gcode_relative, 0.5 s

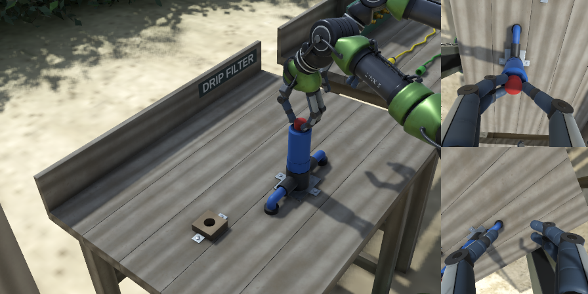R 484 -4 195, 0 0 -100, -34 -94 0, 54, tips 0 -36 146, 12 34 147, -12 35 147. L 435 197 199, -1 0 -100, 99 17 -1, 22, tips 0 20 145, 12 -19 147, -12 -19 146. Camera -215 913 847, 64 -48 -60, -63 -78 -6

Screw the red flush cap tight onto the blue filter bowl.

T1 G91 G1 X-0.1 Y0.2 Z0.0 A0.0 B0.0 C0.0 S53.8
T2 G91 G1 X-1.4 Y1.2 Z-0.8 A0.2 B0.1 C45.2 S31.8
T2 M100 (thumb) 0.0 4.4 0.4
T2 M100 (index) 0.0 -4.5 0.5
T2 M100 (middle) 0.0 -3.2 0.3
